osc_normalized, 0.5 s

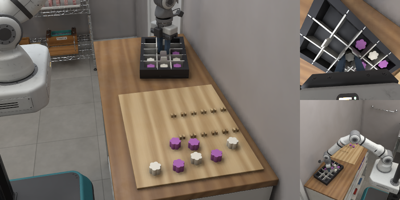R 632 209 50, -1 0 -100, 55 -83 -1, 28. Base. Camera 325 -1080 723, 15 80 -57, 98 -19 -1

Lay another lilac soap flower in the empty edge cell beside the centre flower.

[0.000, 0.001, 0.063, 0.000, 0.000, 0.000, 0.50, 0.000, 0.000, 0.000]
